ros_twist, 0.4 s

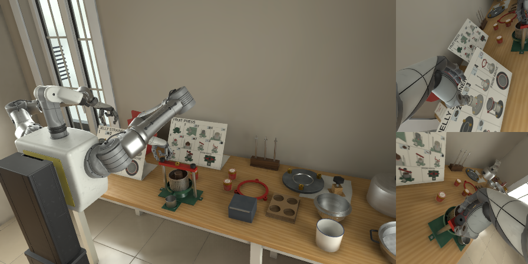R 521 -127 223, -1 0 -100, 50 -86 -1, 37, tips 14 24 134, 25 77 136, 7 77 135, -11 44 71. L 605 310 343, 0 0 -100, -78 63 0, 42, tips 14 -22 134, 25 -80 135, 7 -80 135, -11 -43 71. Base. Camera -560 -941 995, 80 43 -43, 44 -89 -6

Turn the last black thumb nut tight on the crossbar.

right_twist: {linear: {x: 0.001, y: 0.000, z: -0.001}, angular: {x: 0.01, y: -0.01, z: 2.07}}
right_gripper: {position: 0.037}
right_thumb: {thumb_x: 0.000, thumb_y: 0.000, thumb_z: 0.000}
right_index: {index_x: 0.000, index_y: 0.000, index_z: 0.000}
right_middle: {middle_x: 0.000, middle_y: 0.000, middle_z: 0.000}
right_ring: {ring_x: 0.000, ring_y: 0.000, ring_z: 0.000}
left_twist: {linear: {x: 0.000, y: 0.000, z: 0.000}, angular: {x: 0.00, y: 0.00, z: 0.00}}
left_gripper: {position: 0.042}
left_thumb: {thumb_x: 0.000, thumb_y: 0.000, thumb_z: 0.000}
left_index: {index_x: 0.000, index_y: 0.000, index_z: 0.000}
left_middle: {middle_x: 0.000, middle_y: 0.000, middle_z: 0.000}
left_ring: {ring_x: 0.000, ring_y: 0.000, ring_z: 0.000}
cmd_vel: {linear: {x: 0.000, y: 0.000}, angular: {z: 0.000}}
